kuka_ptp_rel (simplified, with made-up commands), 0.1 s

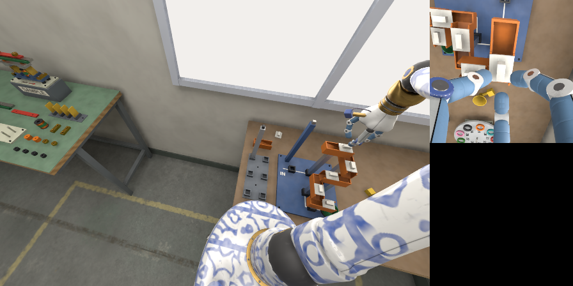R joints 58 28 40 89 -19 71 10, 476 -230 316, -1 1 -100, 91 -42 -1, 24, tips 0 -21 147, 16 11 146, -16 10 146. Torso joints 581. Base. Camera 10 167 814, 55 13 -82, 24 -97 0

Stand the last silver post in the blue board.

PTP_REL {A1 0.05, A2 -1.18, A3 2.51, A4 0.60, A5 0.01, A6 0.99, A7 -0.97}
GRIP(33.4)
